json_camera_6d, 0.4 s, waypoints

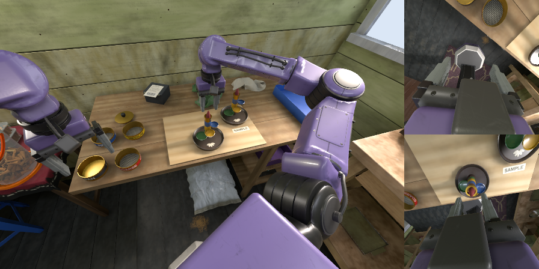R 28 -113 622, -2 65 76, 97 -18 18, 44. L -288 58 390, -1 65 76, 77 -48 42, 94. Camera 604, 1 -65 -76
{"right": {"position": [0.028, -0.113, 0.622], "rotation": [-0.252, -0.740, 0.624, 0.968, -0.182, 0.175], "gripper": 0.044}, "left": {"position": [-0.288, 0.058, 0.390], "rotation": [-0.633, -0.592, 0.499, 0.774, -0.476, 0.417], "gripper": 0.094}}

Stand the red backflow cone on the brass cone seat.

{"right": {"position": [0.058, -0.081, 0.537], "rotation": [-0.250, -0.740, 0.624, 0.968, -0.182, 0.172], "gripper": 0.044}, "left": {"position": [-0.287, 0.059, 0.389], "rotation": [-0.633, -0.593, 0.498, 0.774, -0.477, 0.416], "gripper": 0.094}}
